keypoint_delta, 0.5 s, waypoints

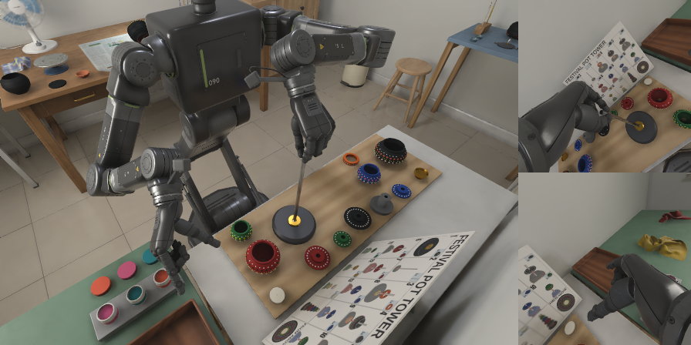R -126 522 237, 64 67 -38, -51 0 -86, 68, tips 15 -9 124, 15 103 125, 6 44 74, -10 40 66, -21 39 59. L 100 429 457, 0 100 0, -46 0 89, 0, tips 15 -39 124, 17 -56 125, 7 -44 70, -9 -41 62, -22 -40 56. Base. Camera 1515, 0 73 68, 100 1 0

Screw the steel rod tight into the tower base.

R500499501497501496502501504t500500500i500499500m500500500r500500500l500500500 L500500501501500500501500500t497490498i505509498m500500501r500500501l500500501 B500500500
